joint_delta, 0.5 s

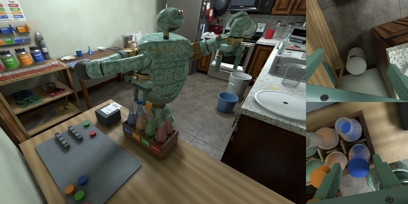R joints 101 60 -80 139 -138 135 92, 355 -260 199, 9 -19 -98, -90 -44 0, 54. L joints 135 44 -97 106 163 -124 106, 427 199 349, 0 0 -100, 0 100 0, 110. Torso joints 295. Base. Camera 978 -406 615, -79 28 -55, 34 94 0

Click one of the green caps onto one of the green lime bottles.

R531501511493521523479500 L499500500501499501500500 B500500500
